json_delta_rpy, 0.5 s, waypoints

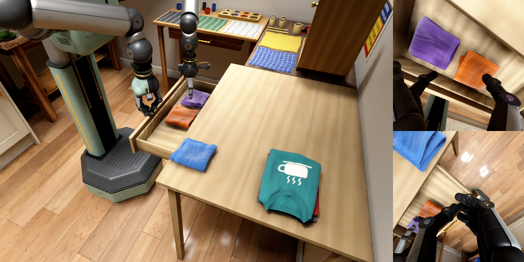R 482 -234 942, -1 0 -100, -71 -71 0, 0, tips 0 -8 144, 23 3 146, 0 6 148, -23 2 146. L 497 105 825, 0 -1 -100, 43 -90 1, 89, tips 0 57 145, 23 -102 129, 0 -49 146, -23 -103 129. Base. Camera 905 -811 1508, -27 66 -70, 92 38 1

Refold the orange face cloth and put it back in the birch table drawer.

{"right": {"position": {"x": -0.1, "y": 0.2, "z": 0.1}, "thumb": {"thumb_x": 0.0, "thumb_y": 2.5, "thumb_z": -0.4}, "index": {"index_x": 0.0, "index_y": -0.3, "index_z": 0.2}, "middle": {"middle_x": 0.0, "middle_y": -3.8, "middle_z": -1.6}, "ring": {"ring_x": 0.0, "ring_y": 0.3, "ring_z": 0.1}}, "left": {"position": {"x": 1.6, "y": -9.1, "z": 1.8}, "rotation": {"roll": 0.1, "pitch": 0.1, "yaw": 21.2}, "grip": 0.44, "thumb": {"thumb_x": 0.0, "thumb_y": -15.4, "thumb_z": -0.3}, "index": {"index_x": 0.0, "index_y": -0.3, "index_z": -0.3}, "middle": {"middle_x": 0.0, "middle_y": 18.5, "middle_z": 0.0}, "ring": {"ring_x": 0.0, "ring_y": -0.1, "ring_z": -0.1}}, "base": {"forward": 0.1, "left": -0.1, "turn_left": 0.0}}
